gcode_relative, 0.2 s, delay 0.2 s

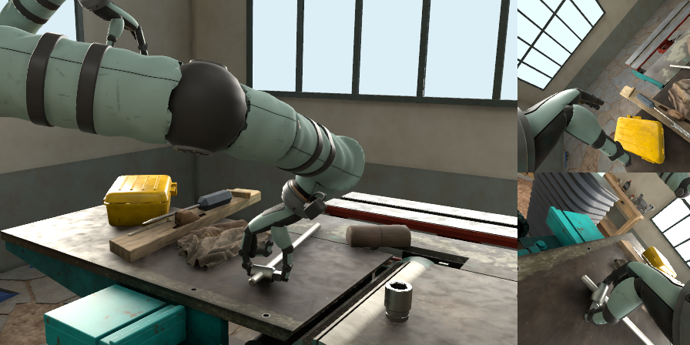R 492 -397 16, -2 -1 -100, -22 98 -1, 30, tips 13 7 104, 13 63 105, 5 37 57. L 561 -18 333, 0 0 -100, -100 0 0, 81, tips 13 10 103, 18 -89 104, 3 -90 105. Camera -136 -827 325, 80 57 -20, 58 -82 1

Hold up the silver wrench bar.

T1 G91 G1 X0.5 Y0.6 Z4.6 A0.0 B0.0 C0.0 S14.8
T1 M100 (middle) 0.0 0.0 -1.5
